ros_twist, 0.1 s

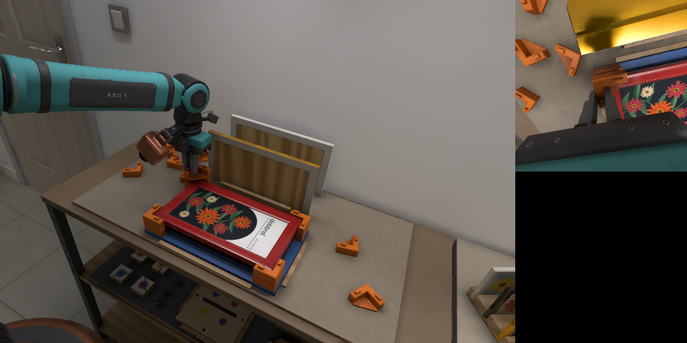R 616 -191 107, -1 0 -100, -4 -100 0, 14. Camera -10 -648 645, 76 31 -57, 42 -90 8

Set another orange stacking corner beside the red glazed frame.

twist: {linear: {x: 0.000, y: 0.002, z: -0.016}, angular: {x: 0.00, y: 0.04, z: 0.00}}
gripper: {position: 0.000}
